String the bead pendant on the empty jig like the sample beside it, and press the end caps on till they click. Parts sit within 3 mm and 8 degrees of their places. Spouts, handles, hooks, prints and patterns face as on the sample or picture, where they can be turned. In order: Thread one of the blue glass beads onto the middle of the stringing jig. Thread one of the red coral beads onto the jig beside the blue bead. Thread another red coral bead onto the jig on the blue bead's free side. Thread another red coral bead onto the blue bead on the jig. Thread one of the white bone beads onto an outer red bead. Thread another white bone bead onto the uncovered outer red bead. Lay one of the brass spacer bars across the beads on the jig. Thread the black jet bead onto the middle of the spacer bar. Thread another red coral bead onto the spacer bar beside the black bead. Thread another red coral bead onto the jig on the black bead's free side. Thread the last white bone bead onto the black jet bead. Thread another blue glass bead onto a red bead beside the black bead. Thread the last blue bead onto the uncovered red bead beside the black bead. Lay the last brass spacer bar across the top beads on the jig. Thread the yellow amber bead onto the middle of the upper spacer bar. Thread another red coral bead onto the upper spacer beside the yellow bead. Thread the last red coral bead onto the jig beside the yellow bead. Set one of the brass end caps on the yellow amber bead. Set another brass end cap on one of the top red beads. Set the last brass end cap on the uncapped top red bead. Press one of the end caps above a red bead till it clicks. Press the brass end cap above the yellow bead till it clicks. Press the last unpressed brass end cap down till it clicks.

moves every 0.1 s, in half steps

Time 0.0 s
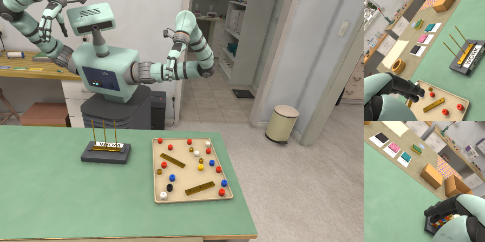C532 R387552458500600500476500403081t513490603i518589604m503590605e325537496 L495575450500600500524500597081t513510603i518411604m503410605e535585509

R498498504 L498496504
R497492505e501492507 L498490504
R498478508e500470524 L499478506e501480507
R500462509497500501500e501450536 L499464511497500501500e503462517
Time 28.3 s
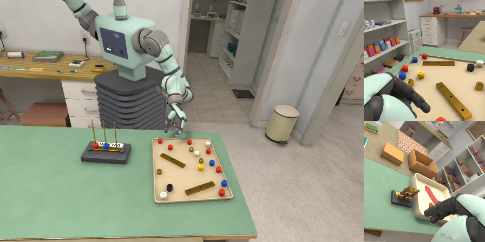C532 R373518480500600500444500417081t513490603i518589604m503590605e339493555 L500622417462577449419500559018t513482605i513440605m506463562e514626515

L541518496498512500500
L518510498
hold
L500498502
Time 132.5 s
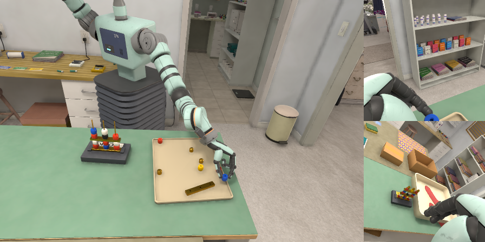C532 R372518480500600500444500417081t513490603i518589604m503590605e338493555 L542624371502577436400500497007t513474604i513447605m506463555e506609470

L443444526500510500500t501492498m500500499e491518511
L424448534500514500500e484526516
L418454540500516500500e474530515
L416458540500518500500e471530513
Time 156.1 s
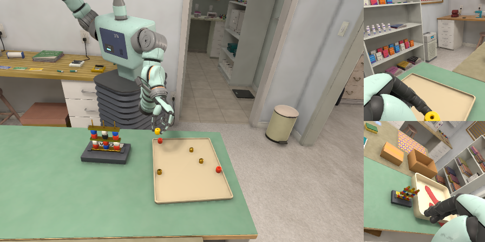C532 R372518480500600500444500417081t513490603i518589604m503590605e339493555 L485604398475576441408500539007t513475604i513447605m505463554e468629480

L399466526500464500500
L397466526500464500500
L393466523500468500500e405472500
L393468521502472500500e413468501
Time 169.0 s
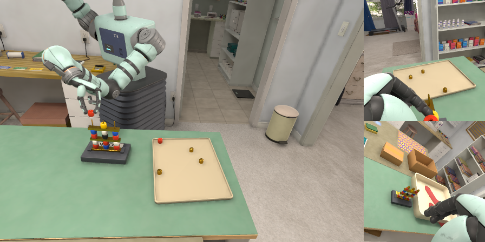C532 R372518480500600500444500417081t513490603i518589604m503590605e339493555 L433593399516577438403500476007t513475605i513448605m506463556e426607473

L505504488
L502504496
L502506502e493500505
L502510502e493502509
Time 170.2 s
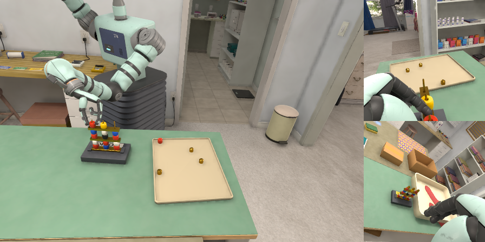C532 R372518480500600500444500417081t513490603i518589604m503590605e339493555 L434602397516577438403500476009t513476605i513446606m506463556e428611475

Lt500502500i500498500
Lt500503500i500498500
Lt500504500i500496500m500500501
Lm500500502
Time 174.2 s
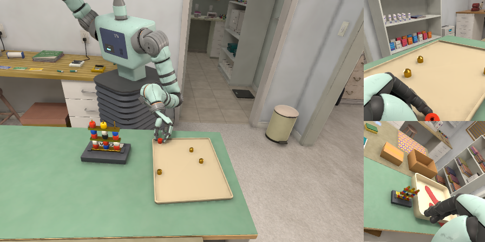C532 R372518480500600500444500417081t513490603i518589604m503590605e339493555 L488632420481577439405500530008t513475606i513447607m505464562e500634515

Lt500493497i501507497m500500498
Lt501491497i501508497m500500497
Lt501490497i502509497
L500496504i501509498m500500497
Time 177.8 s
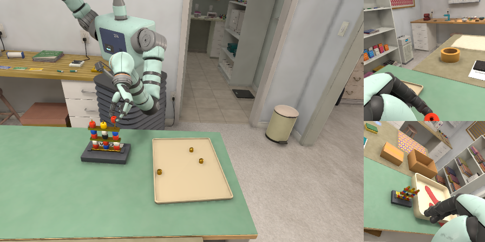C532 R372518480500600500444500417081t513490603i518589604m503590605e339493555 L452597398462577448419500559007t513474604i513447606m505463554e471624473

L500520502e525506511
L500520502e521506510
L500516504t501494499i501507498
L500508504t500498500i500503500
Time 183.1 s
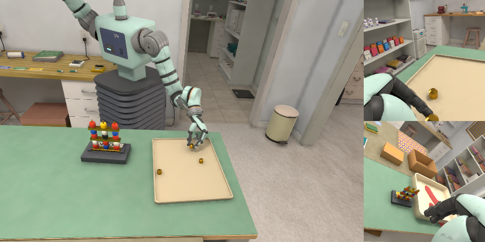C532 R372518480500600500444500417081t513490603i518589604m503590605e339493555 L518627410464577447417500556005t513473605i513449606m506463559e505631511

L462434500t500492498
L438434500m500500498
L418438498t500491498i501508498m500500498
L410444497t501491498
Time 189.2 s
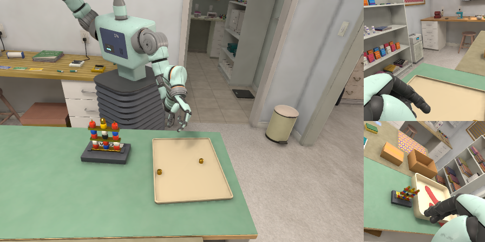C532 R373518480500600500444500417081t513490603i518589604m503590605e339493555 L503607405464576447417500556016t513480605i513441605m505463562e497629492

L591540499
L589542497
L585544495
L577544494
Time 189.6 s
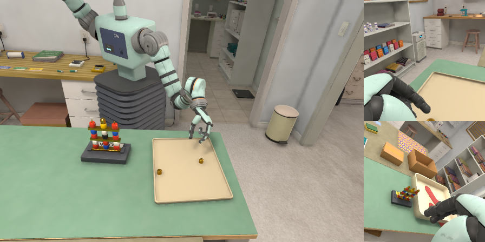C532 R372518480500600500444500417081t513490603i518589604m503590605e338493555 L523618404463576447417500556016t513480605i513441605m505463562e506628500

L557538492500496500500
L531526491
L513512495
hold
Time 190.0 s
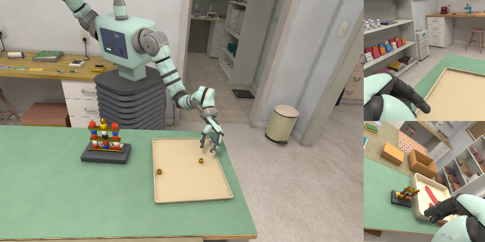C532 R372518480500600500444500417081t513490603i518589604m503590605e338493555 L532624402464576446417500555016t513480605i513441605m505463562e508627501

hold
hold
L494502495
L489510489
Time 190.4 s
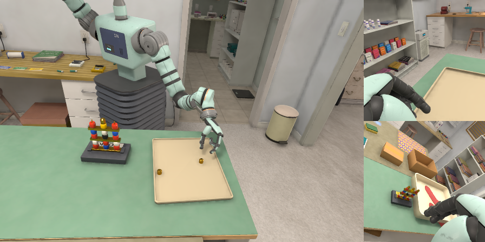C532 R372518480500600500444500417081t513490603i518589604m503590605e338493555 L531625401464577446416500555016t513480605i513441605m505463562e508627500

L484516480
L480520476
L484524482
L489522489t500496500i500502500
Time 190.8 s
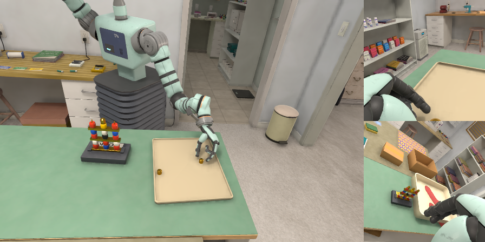C532 R372518479500600500444500417081t513490603i518589604m503590605e338493555 L528631396464577447416499555016t513480605i513441605m505463562e505628498

L494514495t500494500i500504500
L500504502
Lt500495500i500504500
Lt500495500i500504500
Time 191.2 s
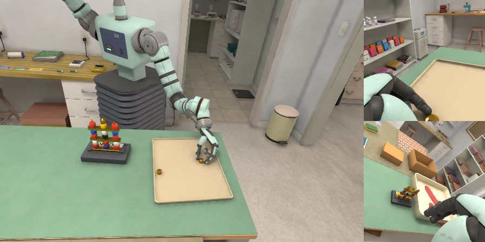C532 R372518480500600500444500417081t513490603i518589604m503590605e338493555 L528633396464577446416500555008t513474605i513445605m505463562e504628498

Lt500495500i500504500
Lt500495500i500504500
Lt500497499i500502499
Lt500494498i501506498m500501499
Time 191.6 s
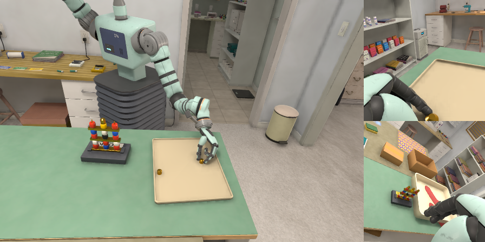C532 R372518480500600500444500417081t513490603i518589604m503590605e338493555 L528633396464577446416500555005t513472605i513446605m505463562e504628498

L500492502t500493497i501507498m500500497
L500478502t500492497i501508498
L498464504
L489454511m501500497
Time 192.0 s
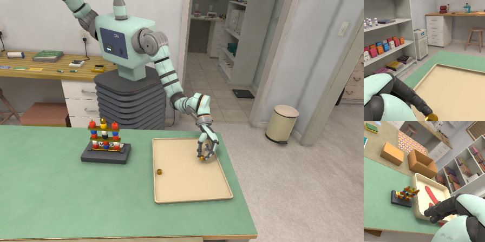C532 R372518480500600500444500417081t513490603i518589604m503590605e338493555 L527628396464577446416500555004t513471604i513447605m505463559e504627497

L476448520
L451446525498502500500
L427446527m500500498
L413450523500502500500
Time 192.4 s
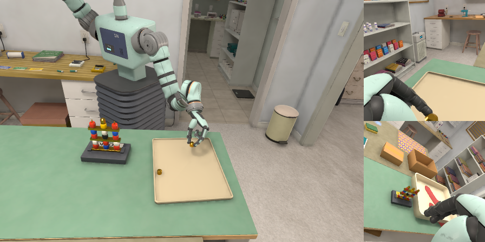C532 R372518480500600500444500417081t513490603i518589604m503590605e338493555 L515617401464576446417500555004t513471604i513447605m506463556e501629496

L407456521t501493498m500500498
L406460518e456508477
L404460516500502500500
L404462514
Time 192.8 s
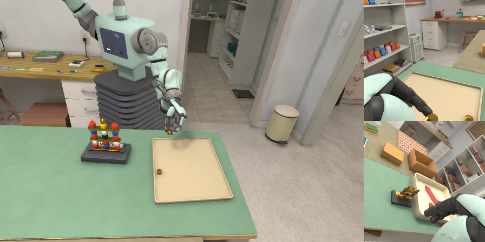C532 R372518480500600500444500417081t513490603i518589604m503590605e339493555 L494608404465576446417501556004t513471604i513447605m506463555e491631492

L402464514502504500500m500499499
L402464512
L402466510e429494469
L401468508500502502500e430492473
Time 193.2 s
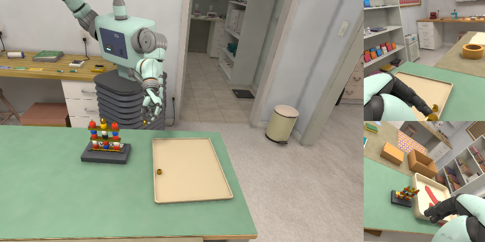C532 R372518480500600500444500417081t513490603i518589604m503590605e339493555 L473602406464577447418500557004t513471604i513447605m506462554e475631484

L403468506
L403468504500502500500
L401472500
L402474494500502500500e442480482
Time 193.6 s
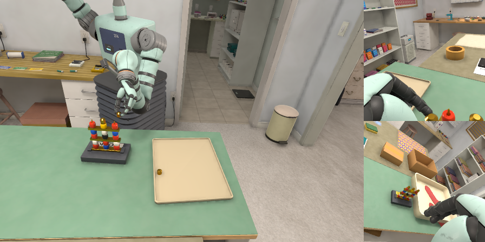C532 R372518480500600500444500417081t513490603i518589604m503590605e339493555 L451596406463577448418500558004t513471604i513447605m506462554e458627480

L408476491e454478481
L433484487
L457490486
L481494492
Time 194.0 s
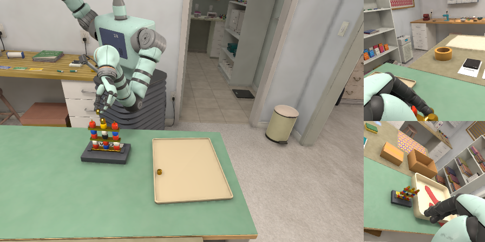C532 R372518480500600500444500417081t513490603i518589604m503590605e339493555 L438593403463577448419500558004t513471604i513447605m506462554e450623476

L496496500
hold
hold
L496496496
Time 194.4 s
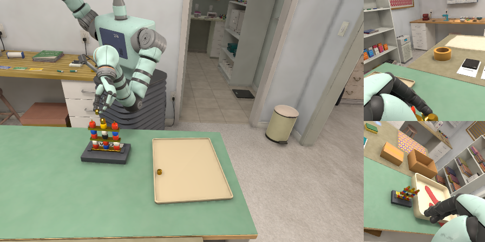C532 R372518480500600500444500417081t513490603i518589604m503590605e339493555 L437593403463577448419500558004t513471604i513447605m506462554e450623476

L489498489
L485500486
L485500486
L491502489
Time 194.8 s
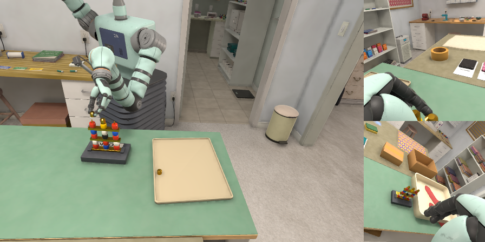C532 R372518480500600500444500417081t513490603i518589604m503590605e339493555 L434594399463577448419500558004t513471604i513447605m506462554e450622474

L495504493
L496504498
L498506500
L500508502
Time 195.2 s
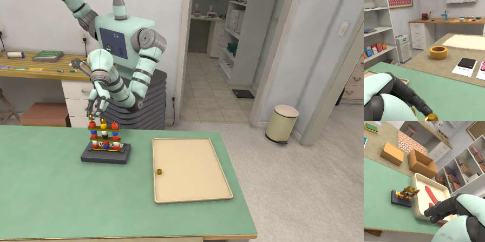C532 R372518480500600500444500417081t513490603i518589604m503590605e339493555 L434596398463577448419500558004t513471604i513447605m506462554e451622474

L502510504
hold
L500498502
hold
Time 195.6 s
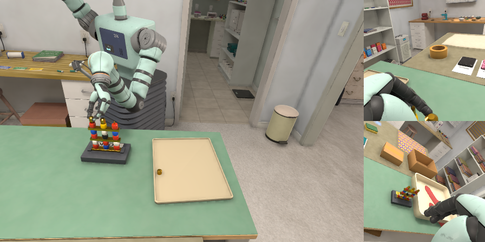C532 R372518480500600500444500417081t513490603i518589604m503590605e339493555 L434598398463577448419500558004t513471604i513447605m506462554e452623475

hold
L500500502t501495499i501506499
L500504502t500498500i500502500
Lt500501500i500499500
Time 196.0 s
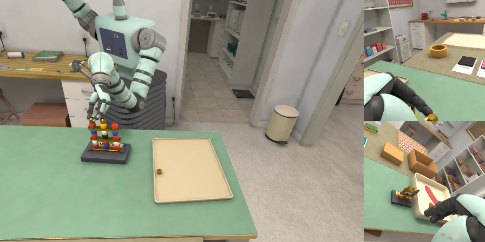C532 R372518480500600500444500417081t513490603i518589604m503590605e339493555 L434598398463577448419500558005t513472605i513447606m506462554e452624476

Lt500501500
Lt500502500i500498500
Lt500502500i500497500
Lt500504500i500496500
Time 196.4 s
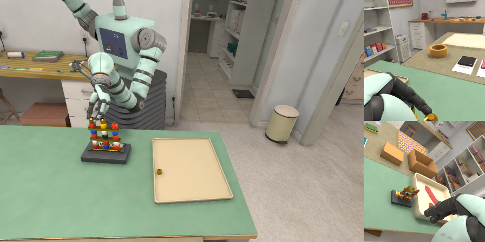C532 R372518480500600500444500417081t513490603i518589604m503590605e339493555 L434599398463577448419500558009t512474605i513444605m506462554e452624476

Lt500505500i500498500m500501502
Lm500501504
L502494504m500500505
L505484511m499500505e500498496
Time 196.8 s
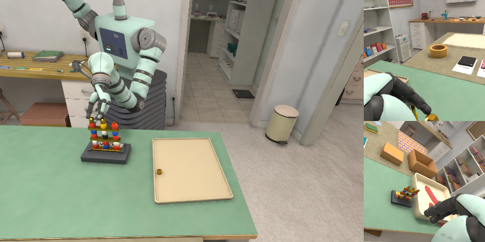C532 R372518480500600500444500417081t513490603i518589604m503590605e339493555 L434598398463577448419500558013t512478605i513443606m506463558e452624476

L510472517t500502500i499498500m499500505
L518464520500502500500m500500502
L528462519500504500500i500499500m500500502
L556480508500508500500
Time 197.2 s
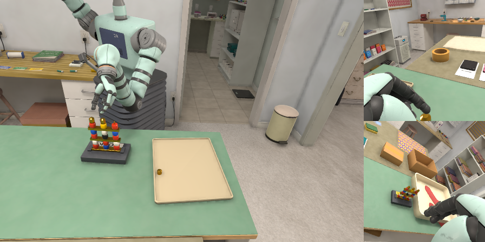C532 R372518480500600500444500417081t513490603i518589604m503590605e339493555 L439591402461577449420500560016t512480605i513441606m505463561e450622475

L583504494500512500500e559512496
L596522484500516500500e590518501
L599530478500518500500e602518508
L599536476500522500500
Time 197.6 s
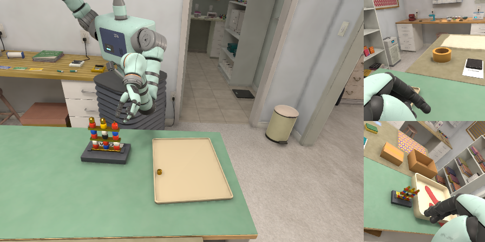C532 R373518480500600500444500417081t513490603i518589604m503590605e339493555 L460597397455577455429500570016t512480605i513441606m505463562e467625475

L595540474498526500500
L591542473498526500500
L589544473500526500500
L588548469500524500500
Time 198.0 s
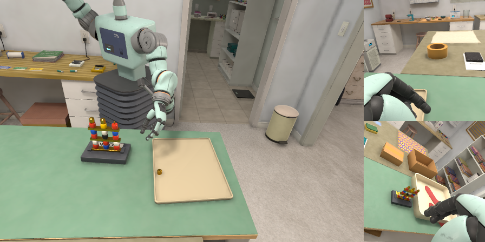C532 R372518480500600500444500417081t513490603i518589604m503590605e339493555 L480608391446577465445499583016t512480605i513441606m505463562e488626480

L584552468498520500500
L578556468498518500500
L570558467498514500500
L549550473500510500500
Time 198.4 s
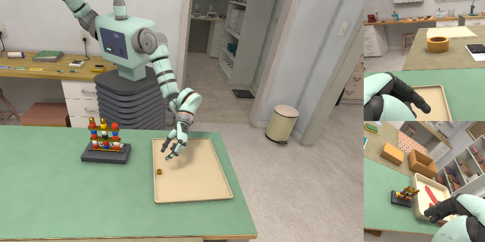C532 R373518480500600500444500417081t513490603i518589604m503590605e338493555 L497620384442576471456500590016t512480605i513441606m505463562e499622482

L524536482500506498500
L509518493
hold
hold
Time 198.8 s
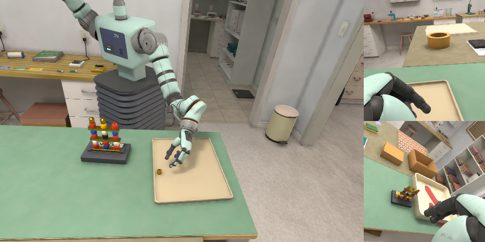C532 R372518480500600500444500417081t513490603i518589604m503590605e338493555 L499624382442576473458500591016t512480605i513441606m505463562e500622481

hold
L490502499
L483510494
L475516491
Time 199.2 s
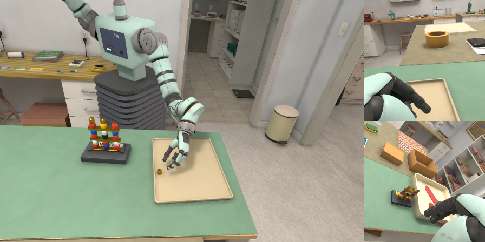C532 R372518480500600500444500417081t513490603i518589604m503590605e338493555 L496626381442577473458500591016t512480605i513441606m505463562e499622481

L471520489
L475524491
L482524496t501496500i500504500
L492514499t501494500i500506500
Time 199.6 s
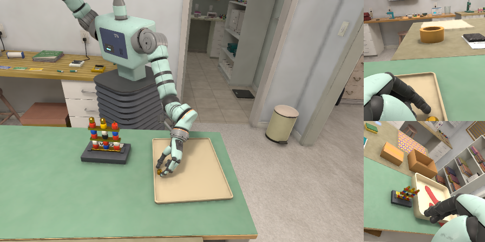C532 R372518480500600500444500417081t513490603i518589604m503590605e338493555 L492632378442577473458500591013t513478605i513442606m505463562e495624480

Li500506500
Lt500495500i500506500
L500496504t499496500i500506500
Lt499495500i500506500
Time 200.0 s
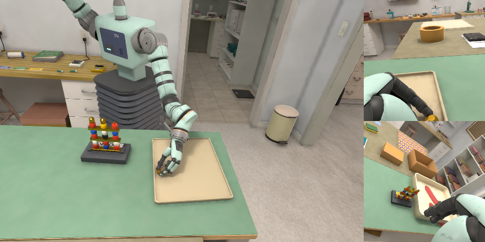C532 R372518480500600500444500417081t513490603i518589604m503590605e338493555 L492633378442577472458500591006t513474605i513448606m505463562e495624481

Lt500497499i500504499
Lt501493498i501508497m500500498
L500496502t501493497m500500497
L500492502t501490497i502510497
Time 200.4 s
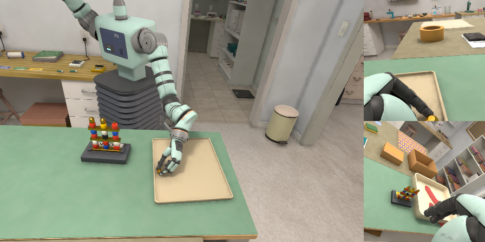C532 R372518480500600500444500417081t513490603i518589604m503590605e338493555 L492633378442577473458500591005t513474605i513450606m505463560e495624481

L500478502m500500497
L498460504
L489438513500494500500m500500497e493496489
L477422524500488500500e485502492
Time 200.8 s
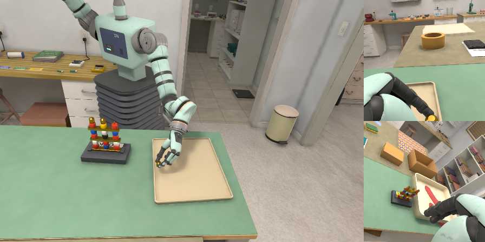C532 R373518480500600500444500417081t513490603i518589604m503590605e338493555 L490623380443577471455500589005t513473604i514450606m505463557e495623479

L462420538500482500500
L449424549500476500500m500500498
L440430552500472500500
L434434554500468500500
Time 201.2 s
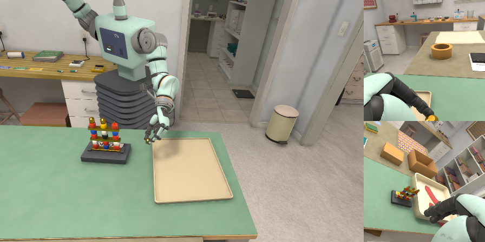C532 R372518480500600500444500417081t513490603i518589604m503590605e338493555 L479607390450577460438501579005t513473604i514450606m505463555e488626479

L430438555500468502500
L426444555502470502500
L422450550502472500500
L423456542500478500500
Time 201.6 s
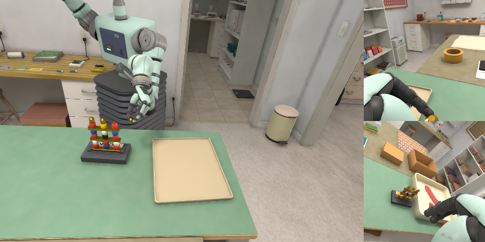C532 R372518480500600500444500417081t513490603i518589604m503590605e339493555 L463596400459576449422500563005t513473604i514450606m505463555e468626476

L437470528500486500500m500500499
L454484515502492500500
L477492508
hold
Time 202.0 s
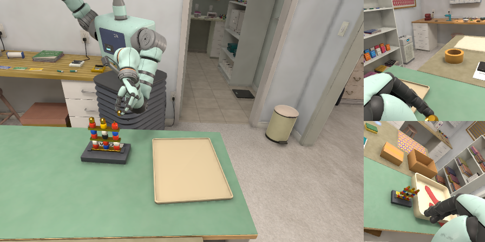C532 R372518480500600500444500417081t513490603i518589604m503590605e339493555 L455593403462576448419500559005t513473604i514450606m505463554e457625476

hold
hold
L494498497
L489498489
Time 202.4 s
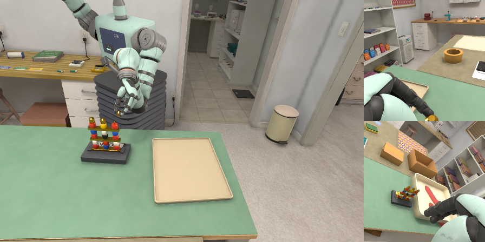C532 R372518480500600500444500417081t513490603i518589604m503590605e339493555 L455594402462576448419500559005t513473604i514450606m505463554e457625476

L488498485
L488498485
L489500487
L493504493t502491498e512500497
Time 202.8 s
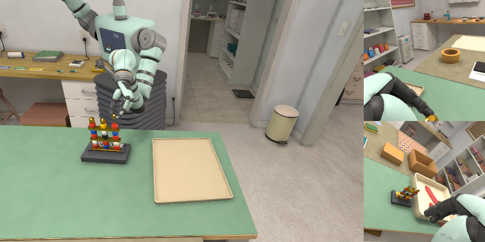C532 R372518480500600500444500417081t513490603i518589604m503590605e339493555 L452594398462577448419500559005t513473604i514450606m505463554e457624474

L496506498
L498506502
L500508504
L500508502
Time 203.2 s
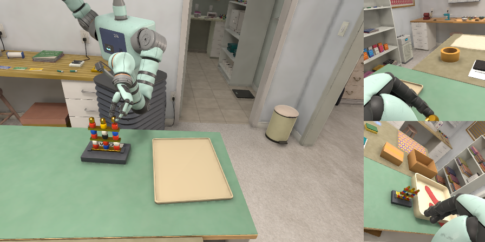C532 R372518480500600500444500417081t513490603i518589604m503590605e339493555 L452597398462576448419500559005t514473605i514450606m505463554e459625475

L500504502
hold
hold
hold
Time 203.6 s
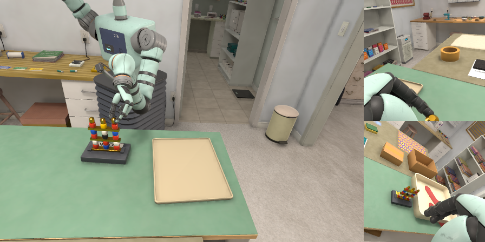C532 R372518480500600500444500417081t513490603i518589604m503590605e339493555 L452598398462576448419500559005t514473605i514450606m505463554e460625476

L500500502t500495499i500504499
L500502502t501500500i500501500
Lt500501500i500499500
Lt500502500i500499500
